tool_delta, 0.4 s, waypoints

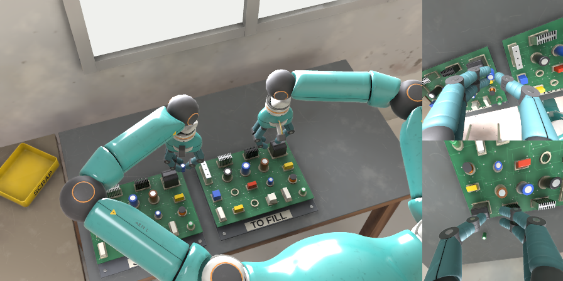R 171 1182 809, 0 100 0, -98 0 -18, 22, tips 0 -20 146, 12 19 146, -12 19 146. L -64 1177 727, -3 100 0, 100 3 -8, 6, tips 0 12 146, 12 -11 146, -12 -12 147. Base. Camera 1289, 0 83 56, 100 -1 0

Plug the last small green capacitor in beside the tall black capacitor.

R445482506500499504501t500499501i500500500m500500500 L475590499501500516497t500498499i500501500m500502499 B500500500
